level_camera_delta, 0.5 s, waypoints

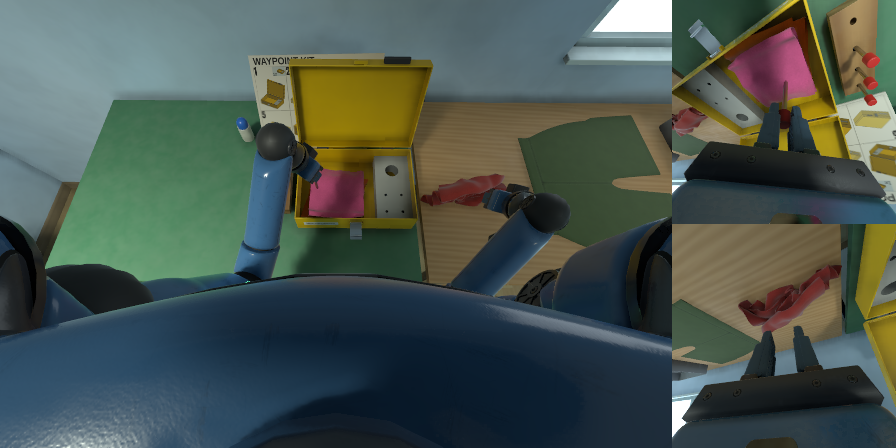R 422 635 314, 17 83 53, -95 0 30, 28. L -63 628 390, 23 93 27, -78 1 63, 17. Base. Head 0 69. Camera 834, 0 93 36, 100 0 0

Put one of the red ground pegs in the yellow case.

L674506507496566508490 B500500500
